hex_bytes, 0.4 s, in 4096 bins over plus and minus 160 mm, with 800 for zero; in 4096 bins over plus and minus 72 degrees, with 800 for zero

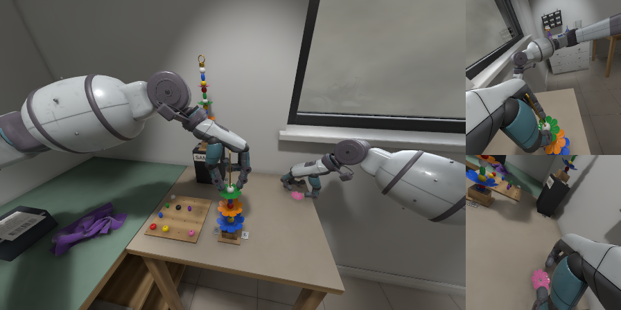R 268 454 476, 0 100 0, -82 0 57, 28, tips 24 25 133, 24 92 135, 9 54 93. L -6 264 314, 5 97 -23, -98 0 -21, 13, tips 21 -34 153, 23 -82 155, 9 -53 89. Base. Head 10 30. Camera 1272, 0 50 87, 100 0 0

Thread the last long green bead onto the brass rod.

800800800800800800C358008008008008008008008008007E880074F800800800E4E8008008008008008008027F381F800800800800800
